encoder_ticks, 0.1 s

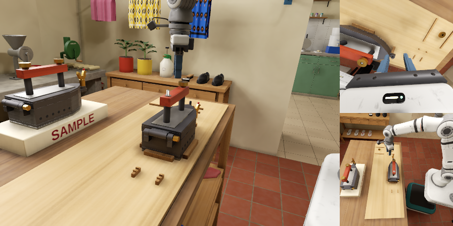R joints 8 28 91 0 61 130, 617 -78 1006, 0 0 -100, 66 -75 0, 40. Torso joints 472. Camera 175 529 1139, 57 -75 -34, -78 -62 5
2138,2368,3085,2047,2742,3533,40,472

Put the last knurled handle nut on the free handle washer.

2169,2450,2994,2046,2751,3401,40,472
